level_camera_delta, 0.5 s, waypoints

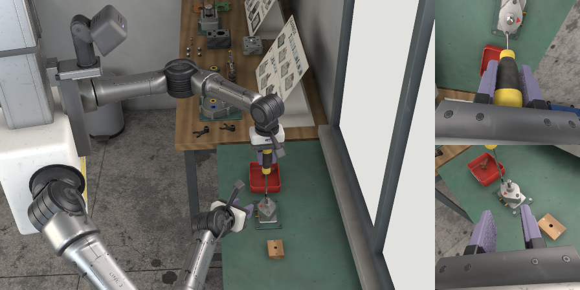R 28 1123 1120, 49 43 76, 84 -1 -54, 36. L 107 1069 1278, 0 100 0, -99 0 -10, 29. Base. Camera 1280, -2 62 78, 100 4 0

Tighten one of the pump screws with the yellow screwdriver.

R500501501 L500510500500502500471 B500501500
